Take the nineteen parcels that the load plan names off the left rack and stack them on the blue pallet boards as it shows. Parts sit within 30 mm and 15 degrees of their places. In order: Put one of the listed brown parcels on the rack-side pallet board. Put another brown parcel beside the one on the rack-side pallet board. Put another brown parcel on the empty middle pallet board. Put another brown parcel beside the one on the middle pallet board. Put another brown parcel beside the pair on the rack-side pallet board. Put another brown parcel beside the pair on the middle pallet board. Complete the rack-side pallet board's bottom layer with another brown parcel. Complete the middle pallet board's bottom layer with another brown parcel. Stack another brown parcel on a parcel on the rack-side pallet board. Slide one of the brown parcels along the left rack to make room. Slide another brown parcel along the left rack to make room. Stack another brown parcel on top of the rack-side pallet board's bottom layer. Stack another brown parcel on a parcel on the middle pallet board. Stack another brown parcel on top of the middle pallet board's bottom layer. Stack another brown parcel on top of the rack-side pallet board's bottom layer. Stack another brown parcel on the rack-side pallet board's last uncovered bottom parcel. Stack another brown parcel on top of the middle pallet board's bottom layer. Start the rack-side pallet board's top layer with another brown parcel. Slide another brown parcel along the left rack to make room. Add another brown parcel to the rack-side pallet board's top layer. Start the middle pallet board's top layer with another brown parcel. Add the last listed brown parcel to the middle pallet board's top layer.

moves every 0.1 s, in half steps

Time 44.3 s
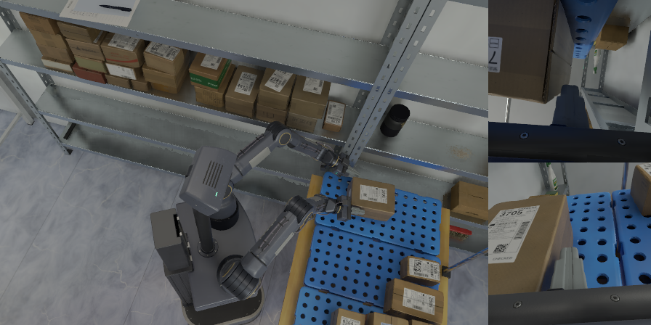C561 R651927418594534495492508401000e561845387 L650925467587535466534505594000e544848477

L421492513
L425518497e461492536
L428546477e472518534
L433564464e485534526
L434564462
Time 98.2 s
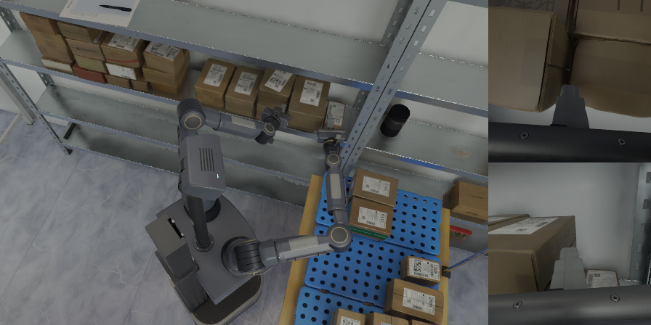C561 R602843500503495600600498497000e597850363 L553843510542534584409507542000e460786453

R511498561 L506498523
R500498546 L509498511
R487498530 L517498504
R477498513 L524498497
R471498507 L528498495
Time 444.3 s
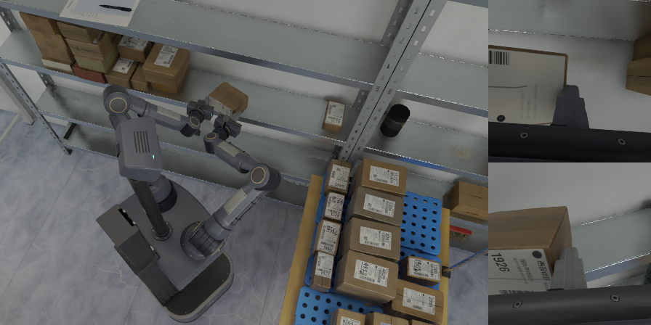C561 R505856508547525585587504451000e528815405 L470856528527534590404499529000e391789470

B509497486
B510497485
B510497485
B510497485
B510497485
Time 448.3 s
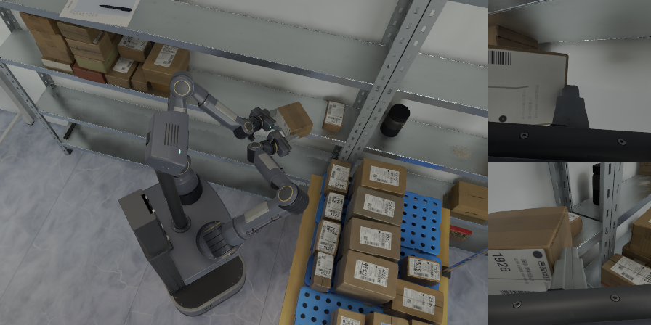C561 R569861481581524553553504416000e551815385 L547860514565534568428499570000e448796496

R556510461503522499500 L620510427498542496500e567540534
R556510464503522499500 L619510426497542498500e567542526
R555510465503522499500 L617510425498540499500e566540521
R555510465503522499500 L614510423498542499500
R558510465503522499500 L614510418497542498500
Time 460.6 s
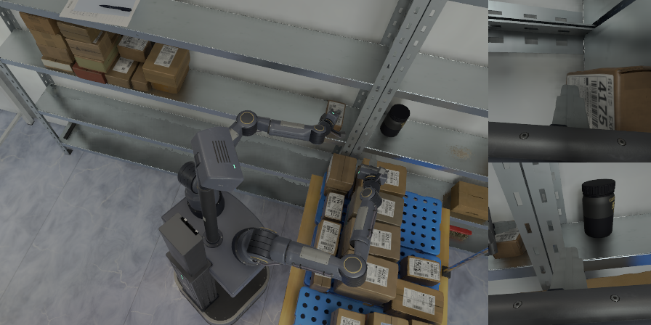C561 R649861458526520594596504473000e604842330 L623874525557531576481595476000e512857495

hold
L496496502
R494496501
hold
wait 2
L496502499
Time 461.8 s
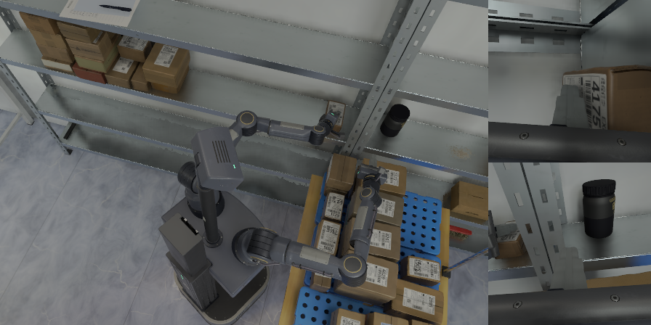C561 R648861458526520594596504473000e603841330 L623876525558530576482595476000e512858495

L497498501
hold
hold
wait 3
L496504499
L494508498
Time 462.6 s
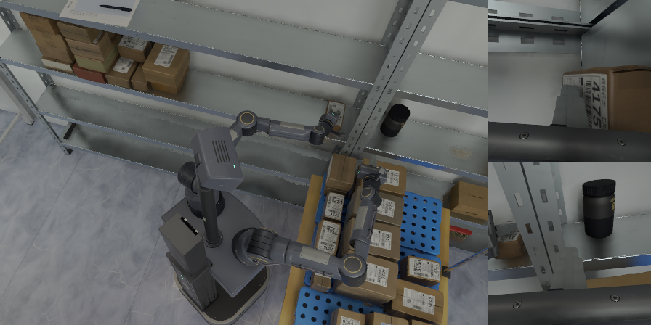C561 R649861458526520594596504473000e603841330 L623876525557530576482595476000e512858495

L482510502
L469508506
L462508510
L466506511
L478494507
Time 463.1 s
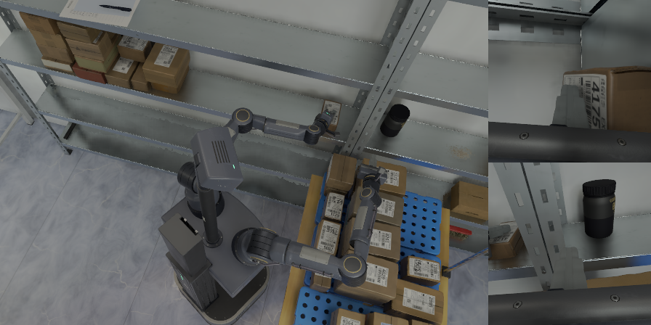C561 R648861458526520594596504473000e604841330 L617876526558530576482596476000e507858499

L488480504
L494478501
hold
hold
hold
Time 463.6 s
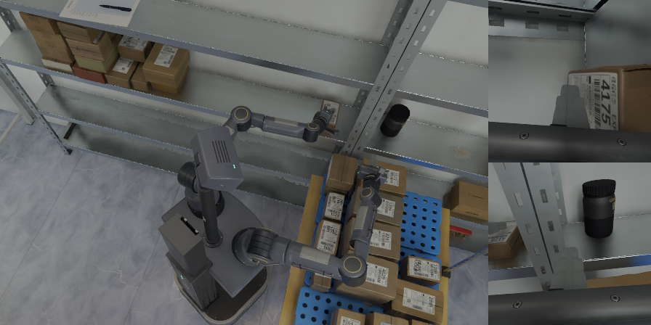C561 R648861458526520594596504473000e603841330 L616873527557531576481595476000e506856499

L491492477
L483486450
L477480424501502506500e503486495
L473480419503506517500e505482493
L479488439507512536500
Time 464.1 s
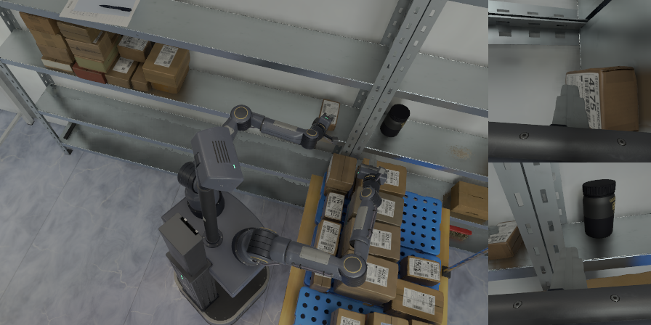C561 R648861458526520594596504473000e603841330 L613871516557532575479595476000e506853499

L486496464512518554500
L491500482515522563500
L490500486515524566500
L487500487515524566500
L487500487514522565500e525476471
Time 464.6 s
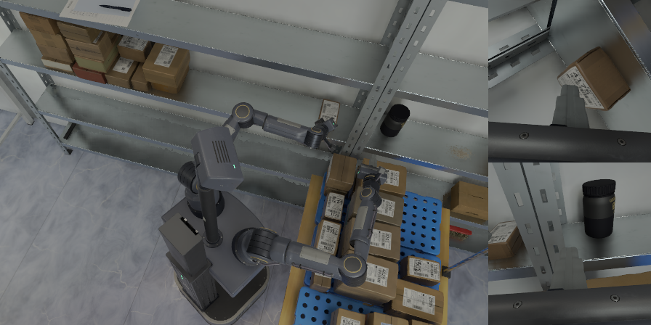C561 R649861458526520594596504473000e603841330 L610870507548552570429570497000e508842494

L486500488514522565500e529482469
L488498489514524565500e531484465
L486498488515524566500
L486498488515522563500
L488496489512518554500
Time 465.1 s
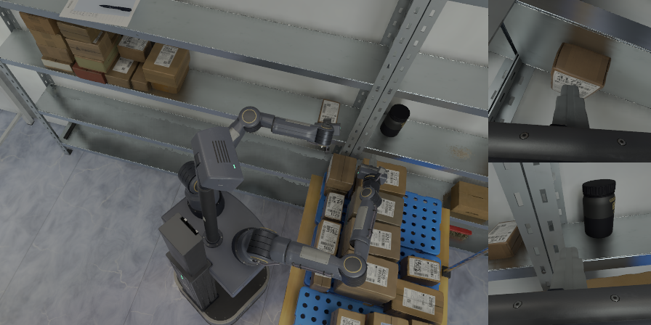C561 R649861458526520594596504473000e603841330 L608871505530565570405524518000e516837485

L489496495509514540500
L492498497504508519500
hold
L497498501500500500500
L497498501
L497498501500500500540
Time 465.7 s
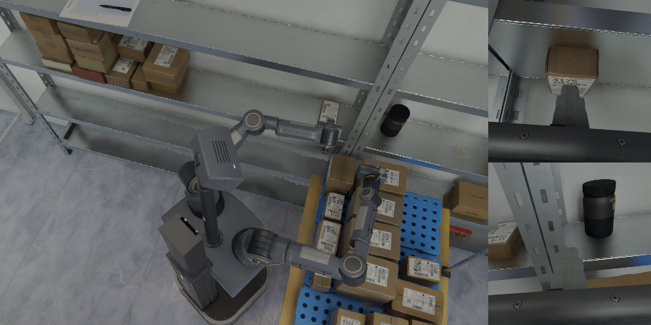C561 R649861458526520594596504473000e603841330 L607870504520567571404500527000e519836481

L496498499500500500540
L496498499500500500540
L497498501501500498540
L497498501501500498540
L497500501500500500540
L496498499500500500540
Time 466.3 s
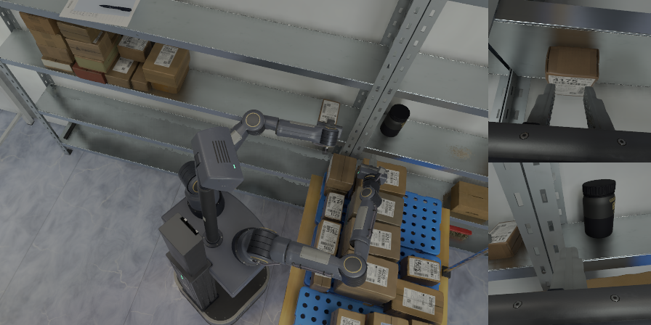C561 R649861458526520594596504473000e603841330 L607870504520567572404500527042e519836481

L497498498500500500540
L496498499500500500540
L497500501500500500537
hold
hold
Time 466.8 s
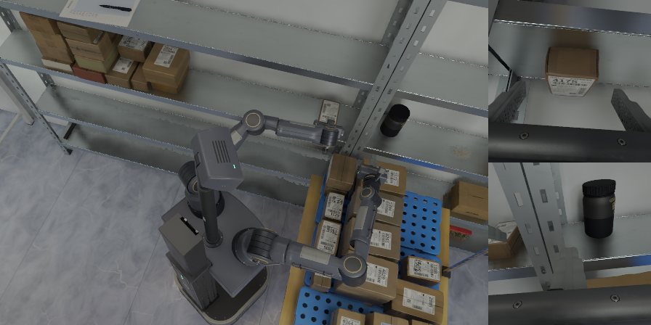C561 R649861458526520594596504473000e603841330 L607870504520567572404500527108e519836481

hold
hold
L497508512
L496518527500502500500
L500528539
L503530541500502500500
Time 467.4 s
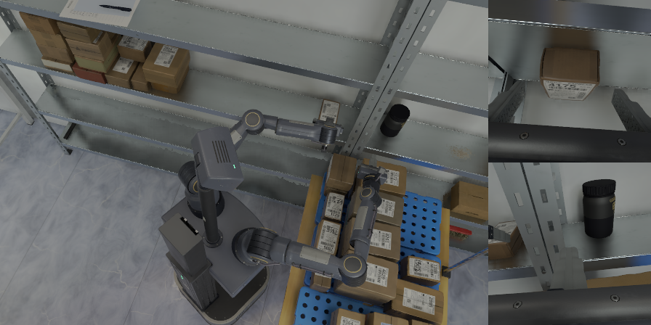C561 R648861458526520594596504473000e603841330 L607875509520567571404500528108e518838483

L508530542
L508528544
L508530544
L508530544
L508530542
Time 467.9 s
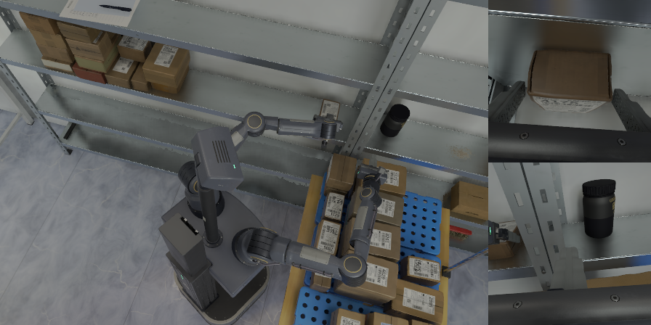C561 R649861458526520594596504473000e603841330 L610882519520567571404500528108e519844484

L509530540
L507524536
L505518528
L503510517
hold
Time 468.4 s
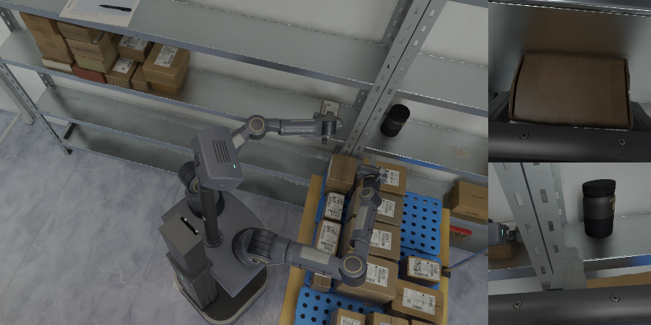C561 R649861458526520594596504473000e603841330 L613888528520567571404499528108e522849483

hold
hold
L494498501500500500494
hold
L496498499
hold
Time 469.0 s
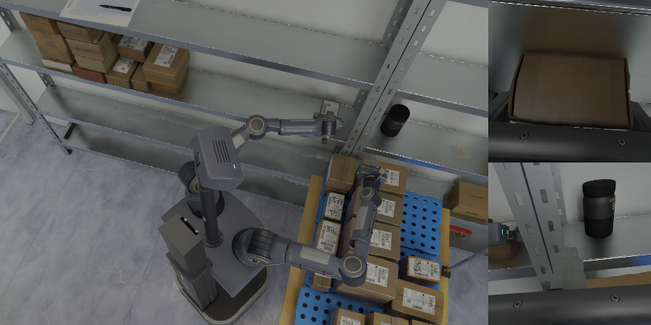C561 R648861458526520594596504473000e603841330 L612888528520567571404499528108e522849483

hold
L497498501499500497494
hold
L496498499500500500494
hold
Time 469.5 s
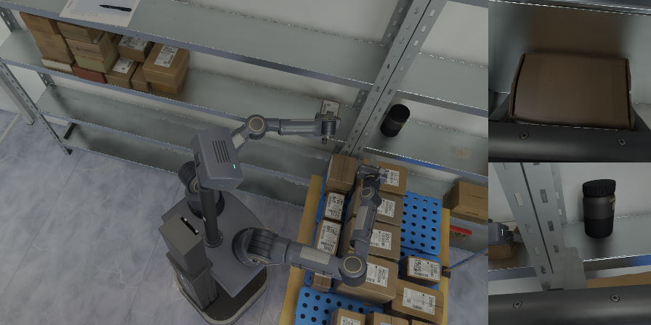C561 R648861458526520594596504473000e603841330 L612888528521567571404500528090e521849483

L496498499500500500494
hold
L497498501500500500494
hold
L497498501500500500494
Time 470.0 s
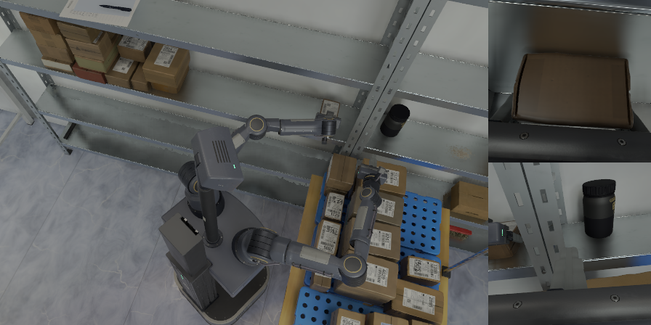C561 R649861458526520594596504473000e603841330 L612888528521567571404500528086e522849483

hold
L496498499
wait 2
L497492498
L496484495
L492476480
L485476458e491488506
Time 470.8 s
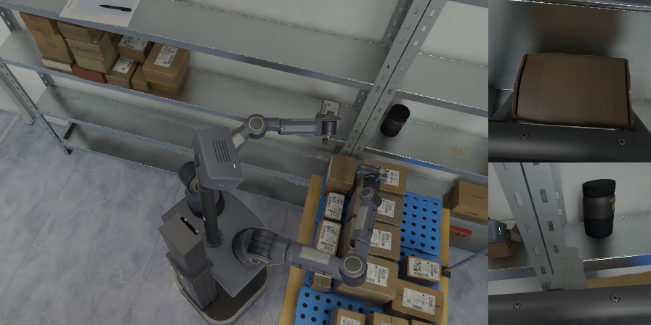C561 R649861458526520594596504473000e603841330 L612886526521567571404500528086e521847483

L478482429
L473488409
L469492396
L467492395
L470494395
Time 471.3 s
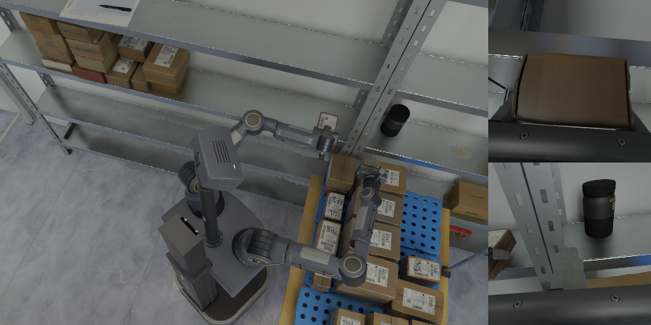C561 R648861458526520594596504473000e603841330 L606883504521567571404500528086e518842484

L471494398e509490484
L470494395e515492479
L470494399e516494477
L474494414
L480496440
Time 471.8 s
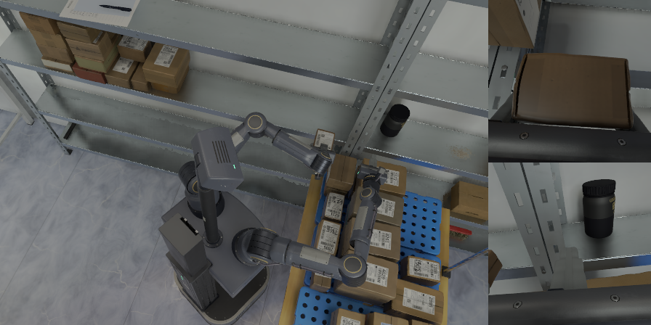C561 R649861458526520594596504473000e603841330 L599882477521567571404500528086e521839479

L489498470
L493498488
hold
hold
B499499500
B492496500
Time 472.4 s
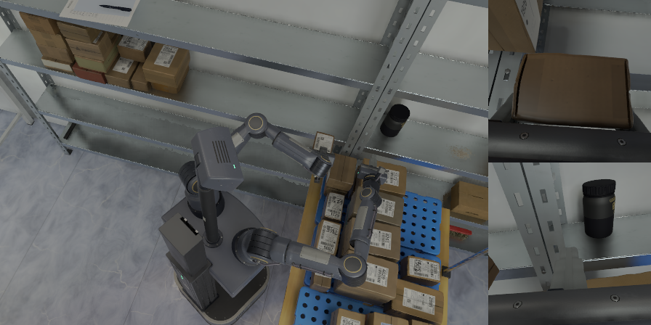C561 R649861458526520594596504473000e603841330 L598882475521567571404500528086e522838478

B480488501
B466480501
B456473501
B451471501
B451471502
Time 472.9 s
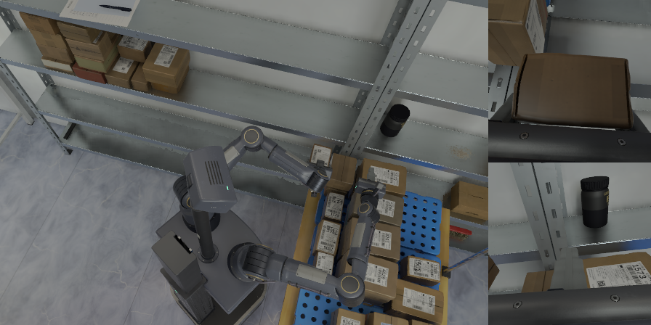C561 R643860438525520595596504473000e598841310 L593881455520567571404500528086e516838459

B457475502
B466480501
B480488500
hold
hold
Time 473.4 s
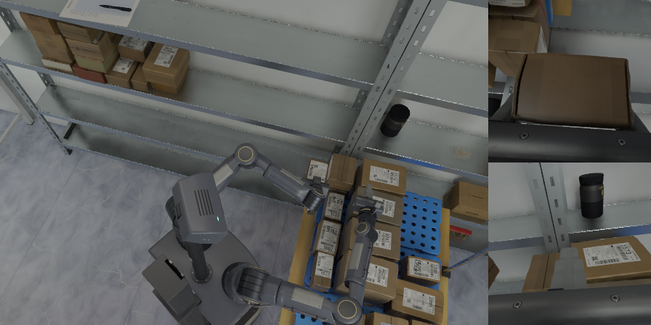C561 R638860422525520595596504474000e595841295 L588881439520567572404500527086e512838442

hold
hold
hold
hold
hold
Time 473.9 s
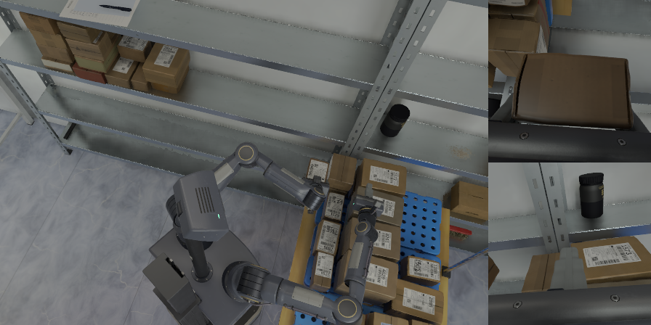C561 R639861423525520595596504474000e594841295 L588882440520567571404500527086e512838443

hold
L510514492
L524532483
L540552474
L553566468
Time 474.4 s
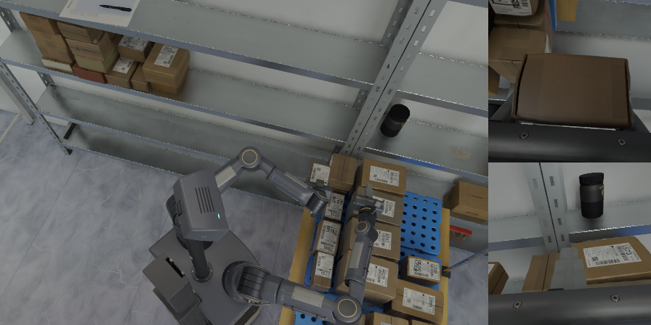C561 R639861423525520595596504474000e594841295 L593888437520567571404499527086e516842438

L558576465
L559576463500498500500
L556572468
L552572470
L544568479
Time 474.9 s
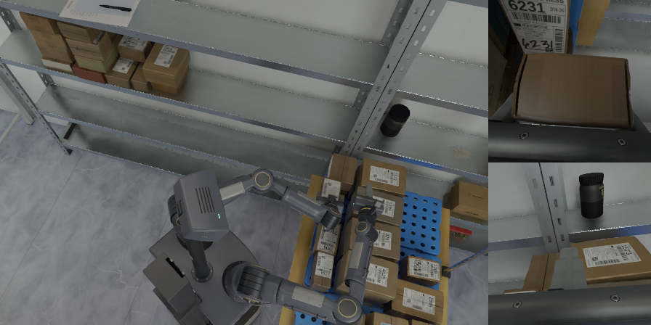C561 R639861423525520595596504474000e594841295 L608908429518567572403499526086e528856421

L536564486
L525550493
L513538495
L504526498
L498520499
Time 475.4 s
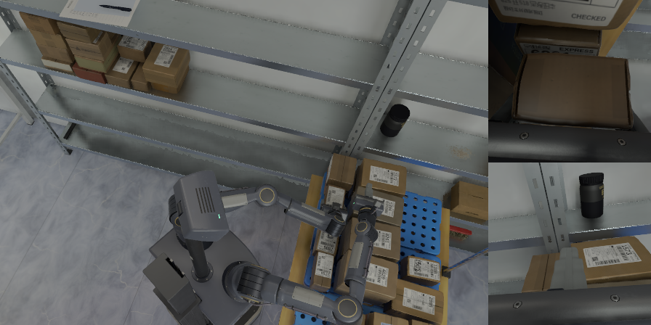C561 R639861423525520595596504474000e594841295 L615920426519567572403499526086e531866410

L497514501
L497510501
hold
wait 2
L496500499500500500514
L496498499
